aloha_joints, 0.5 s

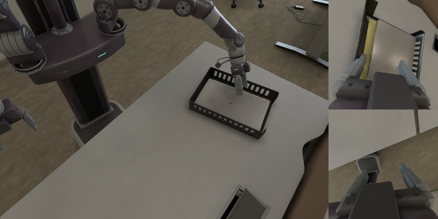R joints 25 13 6 115 0 45 -25, 371 -331 266, 0 0 -100, 0 -100 0, 94. L joints 42 71 11 49 -129 -37 127, 593 525 71, 58 -11 -81, 34 -86 37, 94. Torso joints 688. Camera 907 -196 859, -46 37 -81, 63 78 0
[0.731, 1.236, 0.190, 0.851, -2.252, -0.652, 2.220, 1.00, 0.434, 0.233, 0.103, 2.009, 0.003, 0.792, -0.438, 1.00, 0.688]

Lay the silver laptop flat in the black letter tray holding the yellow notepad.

[0.780, 1.098, 0.111, 0.913, -2.380, -0.787, 2.351, 0.99, 0.434, 0.233, 0.103, 2.008, 0.003, 0.793, -0.437, 1.00, 0.688]
